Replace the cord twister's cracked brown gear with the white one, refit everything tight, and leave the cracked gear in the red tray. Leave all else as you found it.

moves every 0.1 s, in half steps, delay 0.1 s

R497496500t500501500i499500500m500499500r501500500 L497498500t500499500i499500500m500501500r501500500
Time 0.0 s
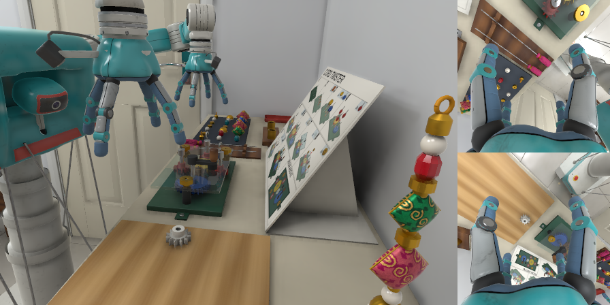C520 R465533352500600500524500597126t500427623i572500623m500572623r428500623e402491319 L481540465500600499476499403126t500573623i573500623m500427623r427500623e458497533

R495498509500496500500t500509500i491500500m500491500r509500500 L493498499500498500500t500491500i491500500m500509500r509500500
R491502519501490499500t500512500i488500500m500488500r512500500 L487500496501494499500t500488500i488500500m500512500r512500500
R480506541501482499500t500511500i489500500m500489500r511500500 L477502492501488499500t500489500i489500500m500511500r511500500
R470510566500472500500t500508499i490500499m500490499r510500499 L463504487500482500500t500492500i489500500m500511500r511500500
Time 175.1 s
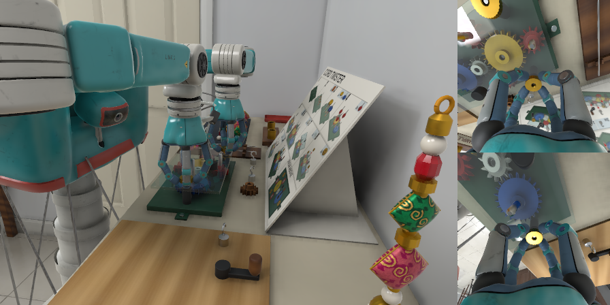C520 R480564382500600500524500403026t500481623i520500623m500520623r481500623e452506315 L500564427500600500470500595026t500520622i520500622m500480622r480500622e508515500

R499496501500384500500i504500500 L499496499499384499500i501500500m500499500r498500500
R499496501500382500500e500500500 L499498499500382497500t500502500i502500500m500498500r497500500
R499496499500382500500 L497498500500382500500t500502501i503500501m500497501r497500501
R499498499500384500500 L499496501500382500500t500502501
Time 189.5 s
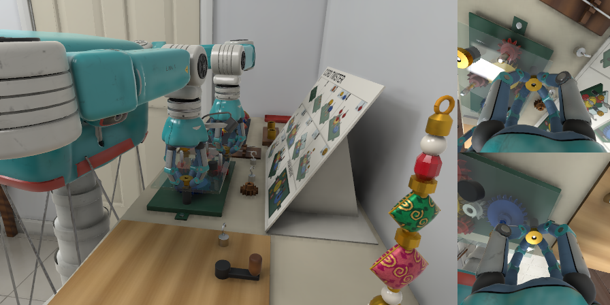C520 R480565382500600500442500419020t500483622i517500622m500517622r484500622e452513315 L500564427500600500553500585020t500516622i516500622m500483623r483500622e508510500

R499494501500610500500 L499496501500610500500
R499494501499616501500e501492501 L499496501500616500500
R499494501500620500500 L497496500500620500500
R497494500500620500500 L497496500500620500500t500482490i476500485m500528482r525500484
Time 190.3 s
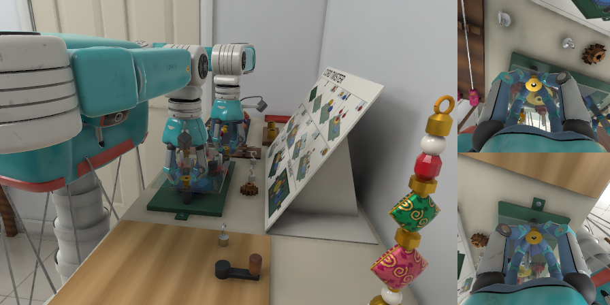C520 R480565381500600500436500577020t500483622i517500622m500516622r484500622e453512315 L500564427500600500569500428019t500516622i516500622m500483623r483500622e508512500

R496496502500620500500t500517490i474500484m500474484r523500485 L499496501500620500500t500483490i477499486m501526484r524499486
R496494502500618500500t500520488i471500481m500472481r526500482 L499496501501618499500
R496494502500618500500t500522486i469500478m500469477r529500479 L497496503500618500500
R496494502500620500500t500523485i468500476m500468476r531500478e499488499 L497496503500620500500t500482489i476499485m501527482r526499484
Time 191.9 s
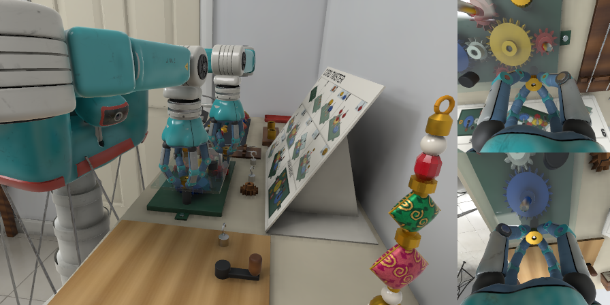C520 R480565381500600500536500407019t500484622i517500622m500517622r484500622e452507315 L500564427500600500457500590020t500516622i516500622m500483623r483500622e508514500

R499494501500542500500t500498500i502500500m500502500r498500500 L499496501500540500500t500502500i502500500m500498500r498500500
R499496501500474500500t500497500i503500500m500503500r497500500 L499496501500474500500t500503499i502500499m500497499r497500499
R499496501500422500500t500497499i502500499m500502499 L499496501500424500500t500503499i503500499m500497499r497500499
R499498501500394500500t500498500r498500500e501504501 L500496500500394500500t500503500i503500500r497500500
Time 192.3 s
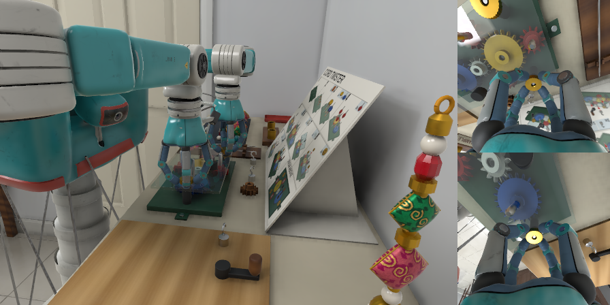C520 R480564382500600500523500403026t500481622i520500623m500520623r481500622e452507315 L500564427500600500470500595026t500519622i519500622m500480623r480500622e508515500

R499498501500384500500 L499498499500384500500i502500500r499500500
R497498500500382500500i501500500 L497498500501384499500m500498500r499500500
R499498499500382500500 L497498500501382499500t500502501i502500501m500498501r498500501
R499496499501382499500 L497496500499382499500i502500501
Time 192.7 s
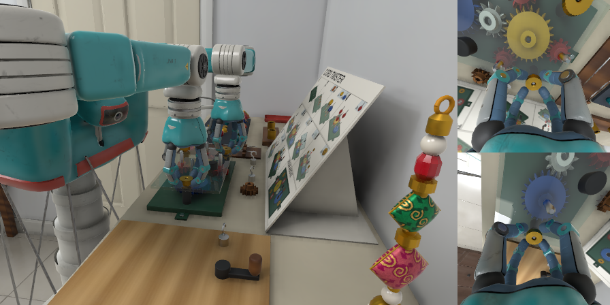C520 R480565382500600500589500455028t500479622i521500622m500521622r480500622e452508315 L500564427500600500408500539030t500522622i521500622m500478622r479500622e508514500

R499496501501382499500t500499500i502500500m500502500r498500500e500502500 L499498501499382499500i502500501r498500501
R499498501499382499500t500498501i502500501m500503501 L499498501500382500500t500501500m500499500
R500498500499382499500t500497501i502500501r497500501 L499496501500382500500t500501500
R497498500500384500500 L499496501499382499500i501500500
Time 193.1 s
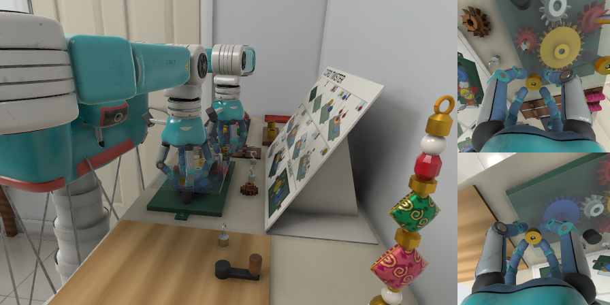C520 R480565382500600500591500541031t500478622i523500623m500523622r478500622e452509315 L500564427500600500412500453034t500523623i523500623m500476623r477500623e508514500

R497496500500382500500i501500500 L497498500499382499500e499490499
R499496501500382500500i501500500 L497498500500382500500r499500500
R499498501500382500500r499500500 L499496501500380500500
R497500500500382500500 L499498501500382500500
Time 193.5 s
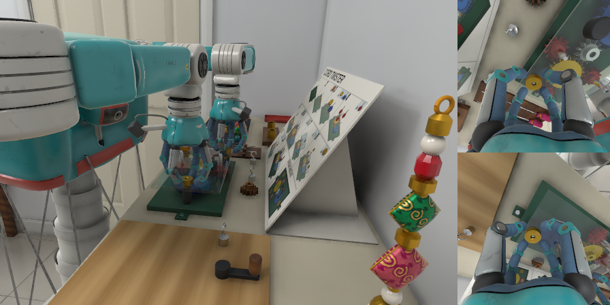C520 R480564382500600500526500596034t500476623i524500623m500523623r477500623e452510315 L500564427500600500481500402035t500524623i524500623m500476623r476500623e508512500

R500496500500382500500e501500501 L500496500499384499500
R499496501501382499500 L497496500499382499500
R497496500501382499500 L497496500500382500500
R497496500499382499500 L500496500500382500500
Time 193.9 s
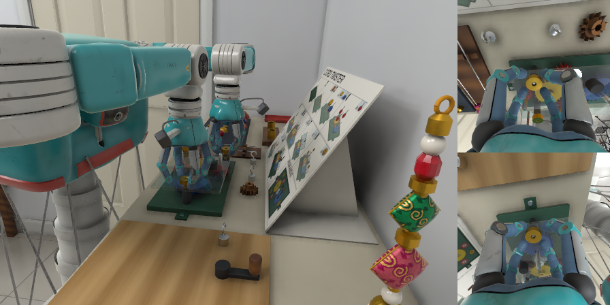C520 R480565382500600500442499581034t500476623i524500623m500524623r476500623e453511315 L500564427500600500564500423035t500524623i524500623m500476623r476500623e508512500

R499498501499382499500 L499498501500382500500
R499498501500380500500e500498500 L499498501500380500500
R499498499500382500500 L497498500500382500500
R499496499501382499500t500504500i496500500m500496500r504500500 L497496500501382499500t500496500i497500500m500504500r504500500
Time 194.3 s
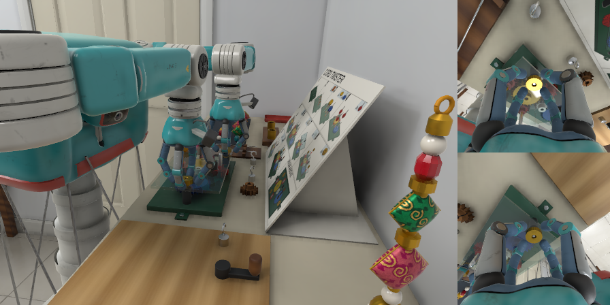C520 R480564382500600500400500507034t500476623i524500623m500524623r476500623e453512315 L500564427500600500600500501035t500524623i524500623m500476623r476500623e508512500

R499496501501382499500i495500500r505500500 L499498501501382499500t500495500i496500500m500505500
R499496501500386500500t500504500m500495500 L499498499500386500500t500495500m500505500r504500500e500490503
R499498501500406500500t500504500i495500500m500495500r505500500 L499496499499406499500t500495500i496500500m500505500r505500500
R497498500500438500500t500504500i495500500m500495500r505500500 L499496501500438500500t500496500i496500500m500505500
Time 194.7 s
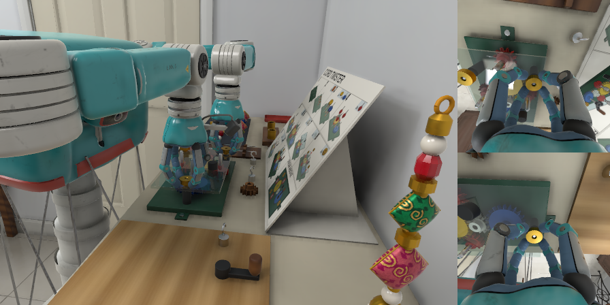C520 R480564382500600500429500430026t500480623i520500623m500520623r480500623e453513315 L500564427500600500566500575025t500519623i521500623m500480623r479500623e508510500

R497498500500510500500t500502499i496500498m500496498r504500498 L499498501500510500500t500499500i496500500r505500500
R499498501500578500500t500509495i485500492m500486493r513500493 L499498501500578500500t500495498i495500498m500507497r506500498
R499498501500610500500t500515491i477500486m500478487r522500487e499490499 L497498500500610500500t500486492i482500490m500521488r519500490
R499496501500616500500t500516491i475500485m500476486r523500486 L497498500500616500500t500478487i472500481m500531479r528500481
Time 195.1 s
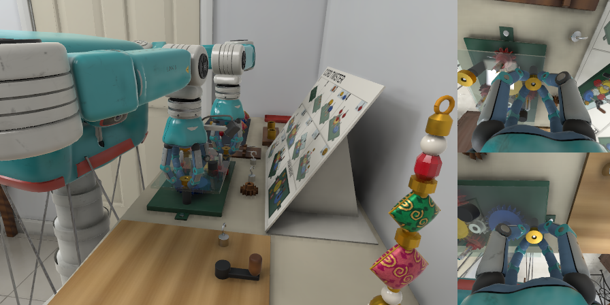C520 R480565382500600500415500447021t500483622i518500623m500517622r484500622e453514315 L500564427500600500581500559022t500517623i518500623m500482624r482500623e508510500

R499496501499618499500t500516491m500477485 L499496501500618500500t500480488i474500483m500529481r527500482
R497496500500618500500 L499496501500620500500t500480488i474500483m500529481
R497494500500618500500m500477486 L499496501500618500500t500481489i476500485m500528482r525500484
R497494500500618500500 L497496503500618500500t500479487i473500482m500530479r528500481
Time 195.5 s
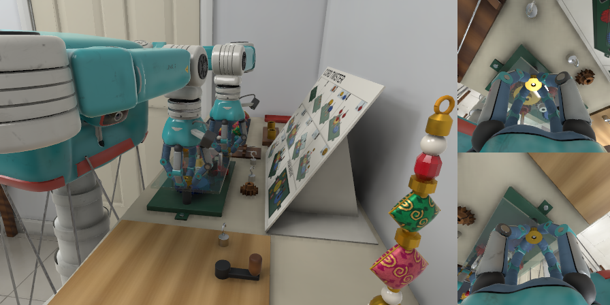C520 R480565382500600500409500542020t500483622i517500622m500516622r484500622e452512315 L500564427500600500593500464019t500516622i517500622m500483623r484500622e508512500

R497496500499620501500t500518489i473500482m500474483r525500483 L497496503501618499500
R497496500499620501500t500521487i470500479m500471480r528500480e500488500 L499496501501620499500
R496494502500620500500t500523485i468500476m500469477r531500477 L499494501500620500500m500530479
R496494502500620500500 L499494501500620500500
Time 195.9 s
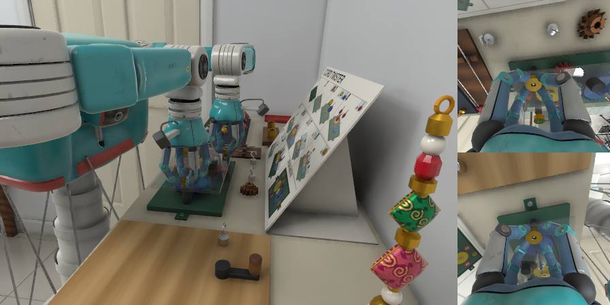C520 R480565381500600500476500597019t500483622i517500622m500516622r484500622e452511315 L500564427500600500531500405019t500516622i516500622m500483623r484500622e508513500

R496494502500618500500 L499496501500618500500
R496494502500620500500 L499496501500620500500
R496494502501618501500 L499494501500618500500
R497494503501620501500 L499494501500620500500
